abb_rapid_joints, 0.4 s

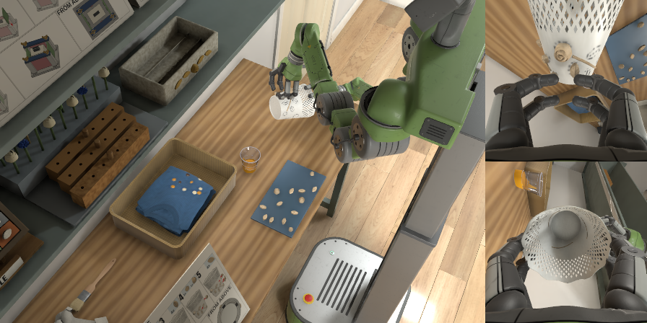R joints 50 -7 34 32 140 -136 -84, 437 -247 161, 57 81 14, -28 3 96, 112, tips 18 -64 147, 18 64 147, -18 64 147, -18 -62 147. L joints -49 33 34 36 30 -133 57, 506 -166 235, 20 26 -95, -81 59 -1, 20, tips 19 18 131, 18 -18 131, -18 -18 131, -18 18 130. Torso joints 831. Base. Camera -22 1138 1606, 28 -55 -78, -87 -49 3
T_ROB_R: MoveAbsJ [49.7,-7.5,34.3,32.0,140.2,-135.6,-84.1], vmax, fine, tool0;
T_ROB_R: g_MoveTo 112.1;
T_ROB_R: Set_thumb [18.4,-64.5,147.1];
T_ROB_R: Set_index [18.4,63.6,147.1];
T_ROB_R: Set_middle [-18.4,63.6,146.9];
T_ROB_R: Set_ring [-18.4,-62.3,147.1];
T_ROB_L: MoveAbsJ [-48.7,32.8,34.1,35.8,29.9,-133.2,56.9], vmax, fine, tool0;
T_ROB_L: g_MoveTo 19.8;
T_ROB_L: Set_thumb [18.8,17.6,130.7];
T_ROB_L: Set_index [18.4,-18.3,130.9];
T_ROB_L: Set_middle [-18.4,-17.7,130.8];
T_ROB_L: Set_ring [-18.4,17.8,130.2];
Set_torso [831.3];
Set_base [0.0,0.0,0.0];

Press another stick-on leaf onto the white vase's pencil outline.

T_ROB_R: MoveAbsJ [49.7,-7.1,34.0,31.6,140.5,-135.9,-84.1], vmax, fine, tool0;
T_ROB_R: g_MoveTo 97.0;
T_ROB_R: Set_thumb [18.3,-33.6,150.0];
T_ROB_R: Set_index [19.4,23.6,148.1];
T_ROB_R: Set_middle [-17.4,24.6,148.0];
T_ROB_R: Set_ring [-17.4,-25.3,148.1];
T_ROB_L: MoveAbsJ [-49.1,29.8,35.9,37.1,30.3,-133.9,57.7], vmax, fine, tool0;
T_ROB_L: g_MoveTo 20.1;
T_ROB_L: Set_thumb [17.8,17.8,131.2];
T_ROB_L: Set_index [18.4,-17.9,131.4];
T_ROB_L: Set_middle [-18.4,-17.9,131.0];
T_ROB_L: Set_ring [-18.4,17.9,130.1];
